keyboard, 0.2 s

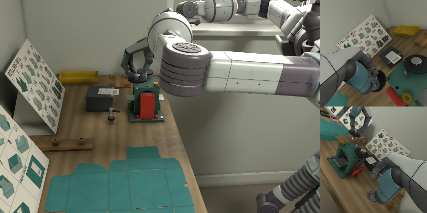R 35 561 1589, -12 99 -8, -83 -14 -54, 37, tips 21 29 153, 33 87 154, 9 86 154. L -62 532 1287, -2 100 2, 99 2 -16, 16, tips 22 -40 153, 34 -75 155, 9 -78 154. Base. Camera 758, 2 47 88, 100 -5 0

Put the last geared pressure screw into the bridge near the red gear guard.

L> d21 r8 w21 q1 x15
